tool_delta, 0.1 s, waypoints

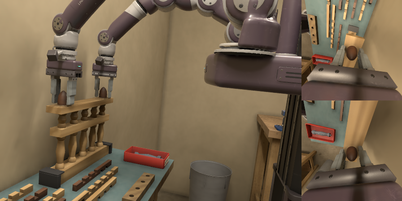R -184 123 1030, -1 100 0, -99 -1 -10, 41. L -261 121 777, 0 100 0, -97 0 23, 41. Base. Camera 382, 1 13 99, 100 -9 0

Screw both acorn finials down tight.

R501501499500500413500 L500500499500500412500 B500500500
